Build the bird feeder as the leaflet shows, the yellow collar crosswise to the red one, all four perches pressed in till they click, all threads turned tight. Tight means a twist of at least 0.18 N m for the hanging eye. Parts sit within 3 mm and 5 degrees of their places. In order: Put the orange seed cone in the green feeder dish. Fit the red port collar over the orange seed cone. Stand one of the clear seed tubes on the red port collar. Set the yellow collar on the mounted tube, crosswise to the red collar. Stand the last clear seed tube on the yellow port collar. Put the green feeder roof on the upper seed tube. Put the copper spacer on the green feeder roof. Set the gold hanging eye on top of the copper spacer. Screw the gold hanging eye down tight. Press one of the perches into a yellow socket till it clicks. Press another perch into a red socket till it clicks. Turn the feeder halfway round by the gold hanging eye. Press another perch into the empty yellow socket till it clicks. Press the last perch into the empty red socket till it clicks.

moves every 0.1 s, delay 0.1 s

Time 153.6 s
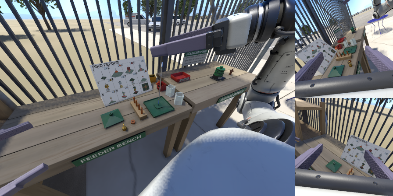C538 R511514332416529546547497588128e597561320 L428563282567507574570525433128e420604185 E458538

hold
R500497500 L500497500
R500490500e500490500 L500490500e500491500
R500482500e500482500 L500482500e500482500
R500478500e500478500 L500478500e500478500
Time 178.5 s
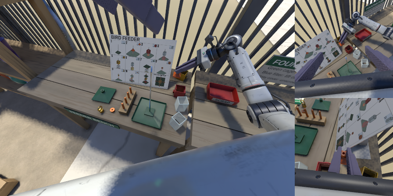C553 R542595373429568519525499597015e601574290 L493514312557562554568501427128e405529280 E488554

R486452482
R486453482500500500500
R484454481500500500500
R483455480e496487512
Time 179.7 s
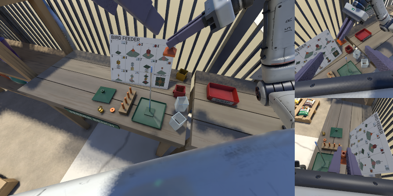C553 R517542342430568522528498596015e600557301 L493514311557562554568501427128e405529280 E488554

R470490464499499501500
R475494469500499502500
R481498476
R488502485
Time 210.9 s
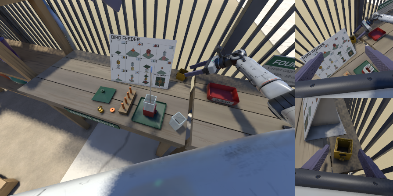C553 R569614394437566542556500583088e610563291 L471514343557561554568501427128e399533276 E488554

R500500500500500500500
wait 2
R498502501
R495504503
R492507505
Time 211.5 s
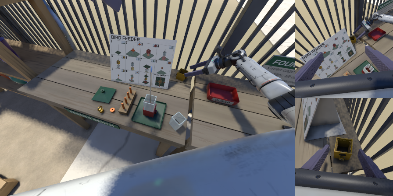C553 R569614394438566542556500583088e610563291 L471514343557561554568501427128e399533276 E488554

R490510507
R488513508
R487515509
R488513509
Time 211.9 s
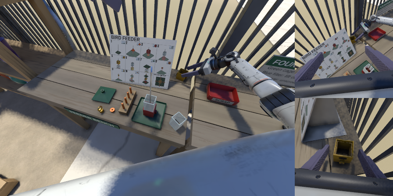C553 R565619397437566542556500583088e605565294 L471514343557562554568501427128e399533276 E488554

R490511507
R493507505
R496504503
hold
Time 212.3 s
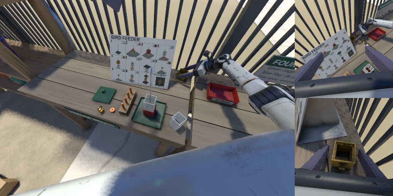C553 R560623400437566542556500583088e599566297 L471514343557562554568501427128e399533276 E488554

hold
R501500500500500500460
R501500500500500500460
R500500500500500500460
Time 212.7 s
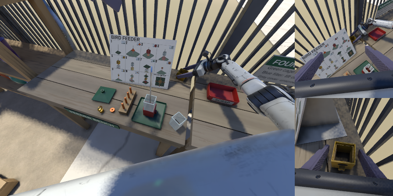C553 R560624400438566542556500583088e599566298 L471514343557561554568501427128e399533276 E488554

hold
R500500500500500500460
R500500500500500500490
R500500500500500500490
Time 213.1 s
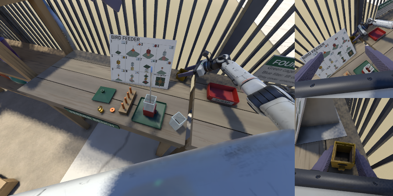C553 R560624400438566542556500583060e599566298 L471514343557561554568501427128e399533276 E488554

R500500500500500500490
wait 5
Re504493502
Re506488503
Re506488503
R500500500e505490503
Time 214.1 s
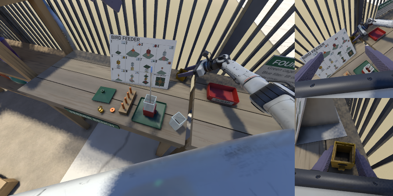C553 R560624400437566542556500583060e600564298 L471515343557561554568501427128e399534276 E488554

Re504490503
Re503489503
Re503489503
Re502490504
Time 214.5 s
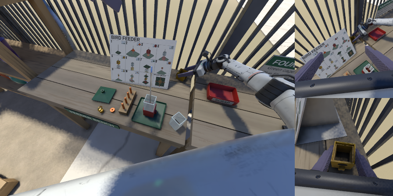C553 R560624400437566542556500583060e602559299 L471514343557561554568501427128e399533276 E488554

Re501490504
Re501490503
Re500491504
hold
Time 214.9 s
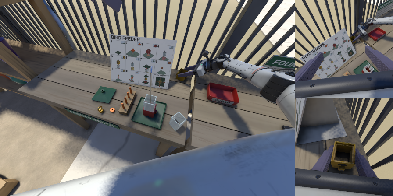C553 R560624400438566542556500583060e603554301 L471514343557561554568501427128e399533276 E488554

R500501500
hold
hold
R500497500
R499493500 L500500500
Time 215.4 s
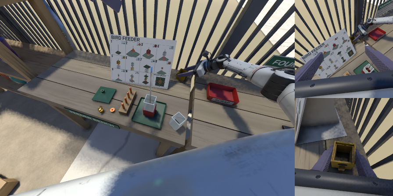C553 R560624400438566542556500583060e602553301 L471515343557561554568501427128e399534276 E488554

R499484499
R498477497499501501500
R498468494498502501500
R496462490498503500500
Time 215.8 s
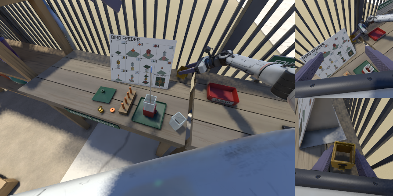C553 R559616399438566542557501582060e606550300 L471515343557561554568501427128e399533276 E488554

R494456486497505500500
R491454482496507500500e523466482
R490453480495508500500 Le503502502
R490453479494509500500
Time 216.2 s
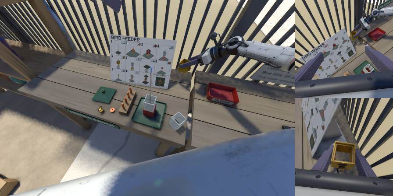C553 R557600394442568545563503578060e616537293 L471515343557561554568500427128e399534276 E488554

R489453479494509500500
R488453479495510500500
R488454478495511499500
R487455478494512499500
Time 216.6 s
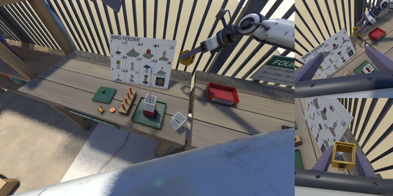C553 R552576383450572548575508566060e622526286 L471515343557562554568501427128e400534276 E488554

R486457478494513498500
R484459477495514498500e496479500
R482461476496515498500e493475502
R481465474497516497500e489476506
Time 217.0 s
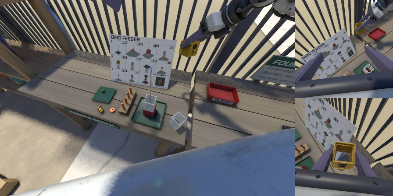C553 R546557373463577552587510548060e623518284 L471514343557562554568501427128e400534276 E488554

R479470474498517497500
R477475474499518497500
R475480473500518497500
R473484471501517497500
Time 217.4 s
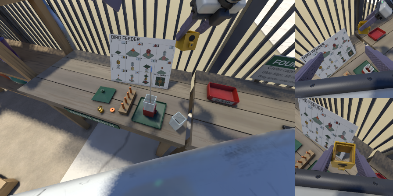C553 R538546363479579557596506527060e616507288 L471514343557562554568501427128e400534276 E488554

R471488469502517497500
R469490468504517497500e457463513
R468491467505516497500e451462510
R467492465506515498500e446465506
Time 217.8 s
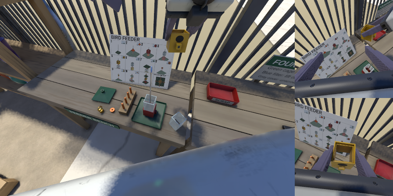C553 R524540348501576564600500499060e601493294 L471514343557562554568501427128e400534276 E488554

R467492464506514499500
R469494465506512500500
R473500469506510500500
R478509475505508500500
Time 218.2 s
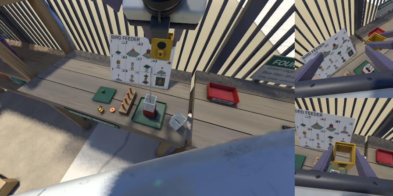C553 R512536334514570570598499481060e577479295 L471514343557562554568501427128e400534276 E488554

R484521483503505500500
R490532490502503500500
R496541495
R499545498e482513511
